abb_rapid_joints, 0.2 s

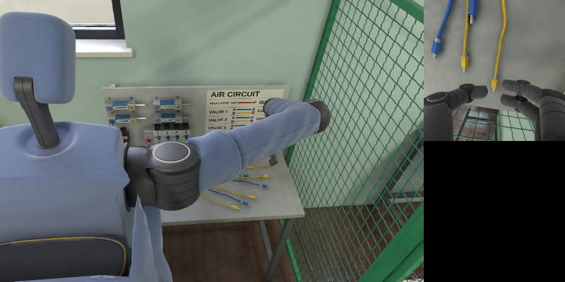R joints 79 60 -114 68 -57 -1 94, 738 -756 56, 1 -14 -99, 99 11 -1, 23, tips 0 -23 159, 15 22 160, -15 22 160. Torso joints 914. Base. Camera -428 -253 1289, 73 -11 -68, -11 -99 5
MoveAbsJ [79.1,60.3,-114.2,67.8,-57.3,-1.2,94.2], vmax, fine, tool0;
g_MoveTo 22.8;
Set_thumb [0.0,-23.2,158.7];
Set_index [15.2,21.9,160.0];
Set_middle [-15.2,22.2,159.8];
Set_torso [913.9];
Set_base [0.0,0.0,0.0];

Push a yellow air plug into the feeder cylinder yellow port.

MoveAbsJ [77.6,59.4,-114.0,66.2,-56.2,-0.9,93.8], vmax, fine, tool0;
g_MoveTo 22.9;
Set_index [15.2,22.1,159.7];
Set_middle [-15.2,23.0,160.3];
